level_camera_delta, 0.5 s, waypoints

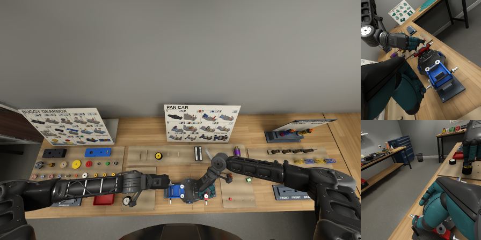R 142 785 -132, 24 71 -67, -96 5 -29, 20, tips 15 23 124, 15 71 126, 6 44 74, -10 40 66. L -94 777 -66, 0 100 0, -100 0 0, 0, tips 21 -44 80, 18 -48 125, 6 -44 74, -10 -40 66. Base. Head 0 69. Camera 887, 0 93 36, 100 0 0

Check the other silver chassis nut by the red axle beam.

R497503541500453499508t500494500i500505499m500500500r500500500 L500500501500500500500t500500500i500500500m500500500r500500501 B500500500 E499500
